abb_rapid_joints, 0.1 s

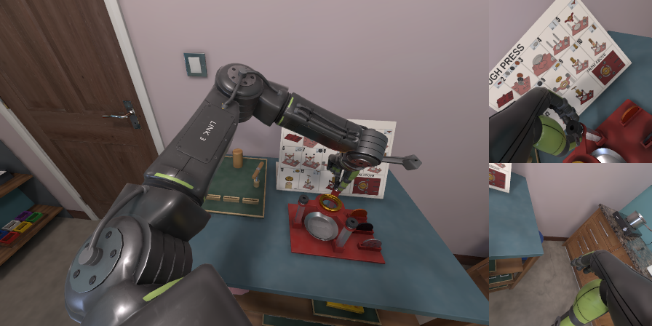R joints 61 69 -34 127 -110 95 -133, 423 -296 251, 0 0 -100, 100 0 0, 96, tips 15 -12 123, 21 106 124, 4 106 125, -13 107 122, -28 104 102. L joints 114 31 -124 94 71 -71 99, 579 201 158, -1 0 -100, -85 -53 0, 17, tips 15 -30 125, 24 -60 126, 7 -63 125, -10 -43 56, -22 -42 51. Torso joints 412. Base. Head 51 38. Camera 77 66 573, 50 61 -62, 77 -63 0
T_ROB_R: MoveAbsJ [61.2,68.9,-34.4,127.4,-110.4,94.9,-133.0], vmax, fine, tool0;
T_ROB_R: g_MoveTo 96.0;
T_ROB_R: Set_thumb [15.0,-12.0,123.1];
T_ROB_R: Set_index [21.1,105.6,124.2];
T_ROB_R: Set_middle [4.0,106.3,125.3];
T_ROB_R: Set_ring [-12.5,106.7,121.6];
T_ROB_R: Set_little [-28.1,104.4,102.2];
T_ROB_L: MoveAbsJ [113.8,31.0,-123.7,93.9,71.0,-70.7,99.1], vmax, fine, tool0;
T_ROB_L: g_MoveTo 16.9;
T_ROB_L: Set_thumb [15.5,-29.8,124.6];
T_ROB_L: Set_index [24.1,-60.2,126.1];
T_ROB_L: Set_middle [6.6,-63.3,125.0];
T_ROB_L: Set_ring [-10.4,-42.7,56.0];
T_ROB_L: Set_little [-21.8,-41.5,51.1];
Set_torso [411.8];
Set_base [0.0,0.0,0.0];
Set_head [50.8,38.1];

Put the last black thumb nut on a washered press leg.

T_ROB_R: MoveAbsJ [61.1,69.0,-34.3,127.4,-110.3,94.9,-133.1], vmax, fine, tool0;
T_ROB_L: MoveAbsJ [113.5,39.8,-122.3,98.1,68.5,-55.5,74.3], vmax, fine, tool0;
T_ROB_L: g_MoveTo 2.3;
T_ROB_L: Set_thumb [16.4,-48.9,118.5];
T_ROB_L: Set_index [22.4,-51.5,122.8];
T_ROB_L: Set_middle [6.1,-53.6,121.1];
T_ROB_L: Set_ring [-10.6,-42.4,56.1];
T_ROB_L: Set_little [-21.2,-40.8,51.1];
Set_base [0.1,-0.2,0.0];
